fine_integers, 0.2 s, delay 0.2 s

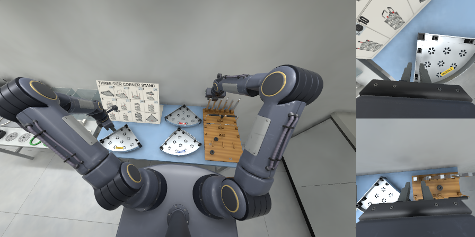R 619 -174 185, 42 0 -91, 0 -100 0, 28. L 391 473 81, 0 0 -100, -71 -71 0, 20. Base. Camera 43 7 784, 55 4 -84, 8 -100 0
61948,-17392,18480,-30655,66,-6758,2843,39091,47340,8090,29023,-11973,56,2012,0,0,0

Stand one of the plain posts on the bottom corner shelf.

63609,-17384,14717,-30662,43,-6757,2843,39108,47363,8070,29023,-11972,53,2012,13,25,-2
